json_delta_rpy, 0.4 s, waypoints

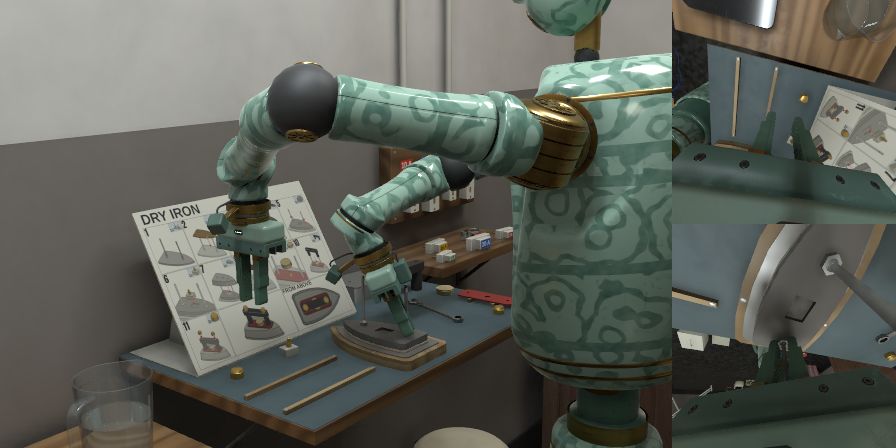R 333 58 53, -36 -16 -92, 41 -91 -1, 12. L 496 281 152, 0 0 -100, 98 -18 0, 24. Base. Camera -249 1285 525, 49 -84 -21, -87 -50 -3

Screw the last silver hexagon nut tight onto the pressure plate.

{"right": {"position": {"x": 1.8, "y": 1.7, "z": -0.1}, "rotation": {"roll": -0.3, "pitch": 0.1, "yaw": -51.0}, "grip": 0.08}, "left": {"position": {"x": 0.4, "y": 0.6, "z": -0.6}, "rotation": {"roll": -0.1, "pitch": 0.0, "yaw": -0.1}}, "base": {"forward": 0.0, "left": 0.2, "turn_left": 0.0}}
